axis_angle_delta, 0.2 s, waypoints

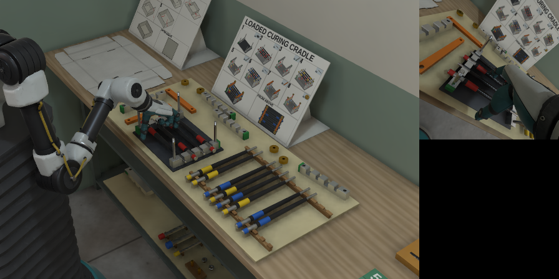R 403 -303 63, 0 0 -100, 93 -38 0, 96, tips 15 -12 123, 24 106 124, 6 106 125, -10 40 66, -21 39 60. Base. Camera -828 -1203 1138, 70 41 -59, 50 -87 0

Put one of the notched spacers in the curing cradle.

position: 0.4 -0.3 0.2; thumb: 0.0 0.8 0.0; index: 0.0 -0.6 0.1; middle: 0.0 -0.5 0.0; ring: 0.0 0.0 0.0; little: 0.0 0.0 0.0
base: 0.0 0.0 0.0
